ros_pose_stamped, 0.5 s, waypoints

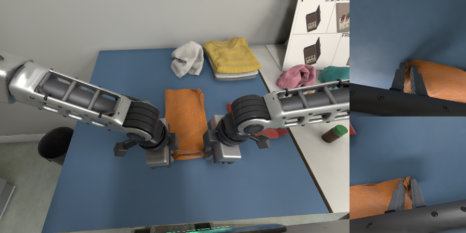R 303 -120 76, 6 22 -97, -100 4 -5, 14. L 305 -7 75, 6 -23 -97, 100 -5 7, 13. Base. Head -5 55. Camera 111 -6 546, 57 -5 -82, -9 -100 0
right_pose: {position: {x: 0.3030, y: -0.1198, z: 0.0759}, orientation: {x: -0.690, y: 0.714, z: 0.060, w: 0.100}}
right_gripper: {position: 0.0139}
left_pose: {position: {x: 0.3049, y: -0.0072, z: 0.0755}, orientation: {x: 0.721, y: 0.682, z: -0.061, w: 0.104}}
left_gripper: {position: 0.0125}
base: {forward: 0.0000, left: 0.0000, turn_left: 0.000}
head: {pan: -0.088, tilt: 0.959}

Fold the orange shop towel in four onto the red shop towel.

right_pose: {position: {x: 0.3075, y: -0.1212, z: 0.0740}, orientation: {x: -0.688, y: 0.716, z: 0.061, w: 0.101}}
right_gripper: {position: 0.0091}
left_pose: {position: {x: 0.3091, y: -0.0073, z: 0.0746}, orientation: {x: 0.721, y: 0.683, z: -0.060, w: 0.103}}
left_gripper: {position: 0.0086}
base: {forward: -0.0002, left: 0.0000, turn_left: 0.000}
